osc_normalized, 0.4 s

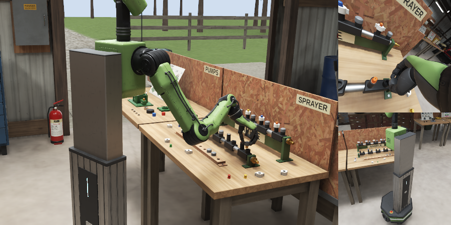R 478 -398 115, 0 0 -100, 53 -85 0, 17, tips 15 32 124, 24 63 125, 6 65 125, -10 43 56. Base. Camera -1108 -1279 743, 73 63 -27, 66 -75 2

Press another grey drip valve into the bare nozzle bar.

[0.061, -0.014, -0.039, 0.002, 0.000, 0.041, 0.96, 0.000, 0.000, 0.000, 0.000, 0.000, 0.000, 0.000, 0.000, 0.000, 0.000, 0.000, 0.000, 0.000, 0.000, 0.000]
